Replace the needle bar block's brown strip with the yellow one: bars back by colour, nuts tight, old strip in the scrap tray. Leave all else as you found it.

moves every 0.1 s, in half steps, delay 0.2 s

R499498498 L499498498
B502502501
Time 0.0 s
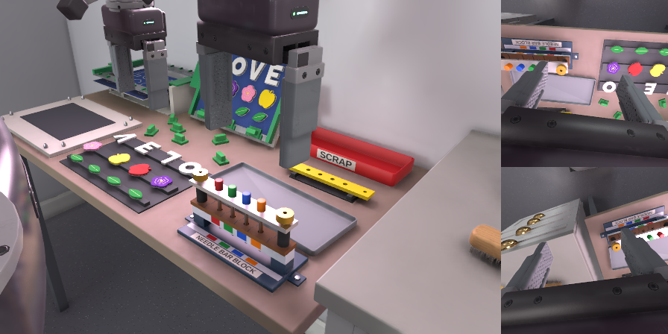C529 R505542336500600501433500575094e485428300 L461555400499600499434500575094e437437375

B507509503
B514518505
B521527507
B528535510
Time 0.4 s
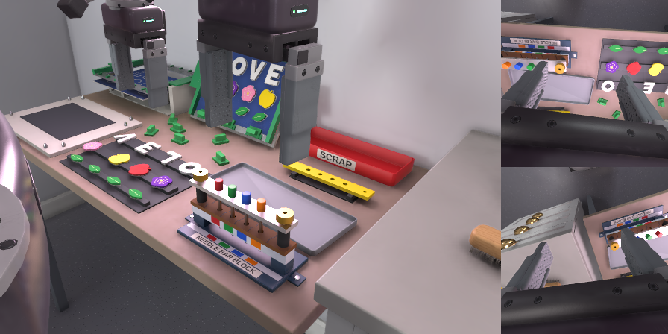C529 R504542340500600501433499574094e485428305 L460554404499600500433499574094e436437380

B533541512
B537546513
B539550514
B540552514
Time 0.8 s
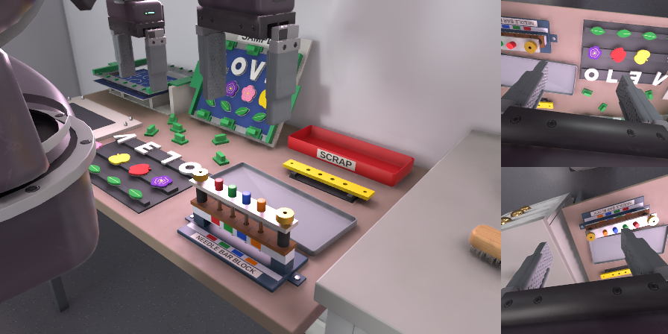C529 R502542362500600501431500572094e483428322 L456555424499600499431500572094e433437395

B541552515
B539551515
B537548514
B533543512
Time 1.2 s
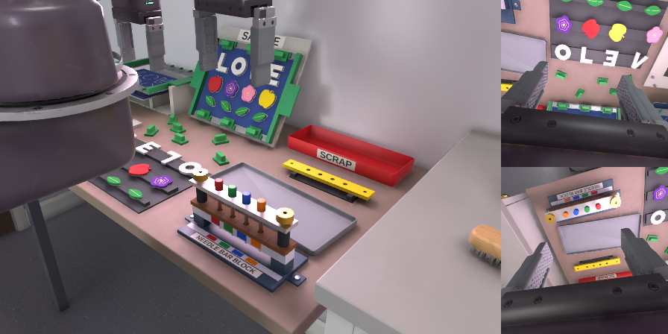C529 R497542394500600500428500569094e480428353 L448555454499600499428500569094e427437424

B529537510
B523529508
B517520506
B510512504
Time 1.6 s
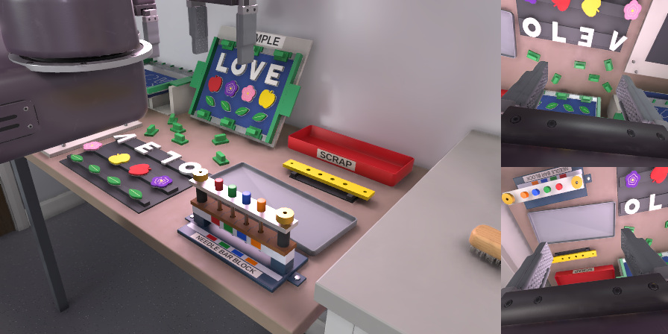C529 R491542421500600500425500566094e475428382 L440555480499600499425500567094e419437451

hold
hold
hold
hold
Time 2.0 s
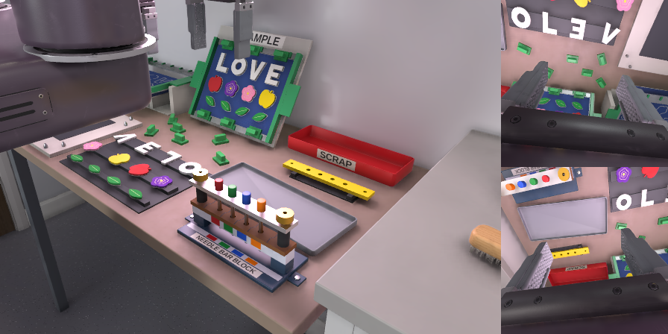C529 R490542425500600500425500566094e475428387 L439555483499600499425500566094e418437455

hold
hold
hold
hold
